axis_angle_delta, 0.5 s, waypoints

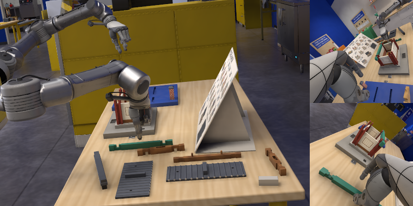R 659 -193 38, -1 0 -100, 7 100 0, 24, tips 14 22 134, 16 79 135, 7 47 80, -11 43 71. L 598 423 239, 16 -23 -96, -56 78 -28, 22, tips 14 -24 134, 17 -78 135, 7 -47 80, -11 -43 71. Base. Camera 724 -1599 536, 0 96 -27, 99 -3 -11

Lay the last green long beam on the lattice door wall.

right position: -0.1 -0.1 -0.9; rotation: -0.78 -0.13 -0.61 0.3; gripper: 2.0; thumb: 0.1 0.4 0.1; index: 0.0 -0.5 0.0; middle: 0.0 0.0 0.0; ring: 0.0 0.0 0.0
left position: 0.0 0.1 0.0; rotation: -0.17 0.25 0.95 0.5; gripper: 2.2; thumb: 0.0 0.0 0.0; index: 0.0 0.0 0.0; middle: 0.0 0.0 0.0; ring: 0.0 0.0 -0.1
base: 0.0 0.0 0.0
